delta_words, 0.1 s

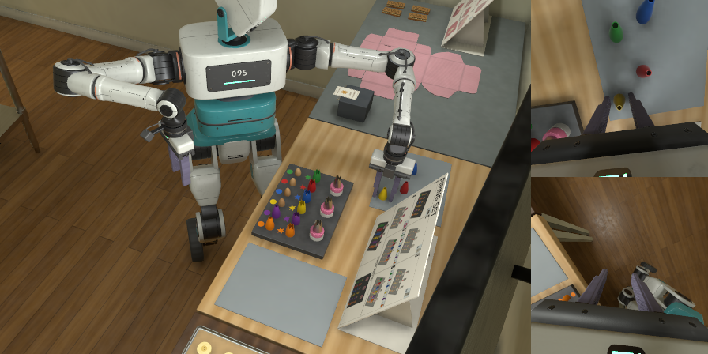R -228 1047 1041, 0 100 0, -53 0 85, 57. L 411 1207 1114, 0 100 0, 92 0 -39, 42. Base. Camera 1223, 1 71 70, 100 -2 0

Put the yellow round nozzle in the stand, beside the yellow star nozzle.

R right 0 L right 0 close 40 B500500500
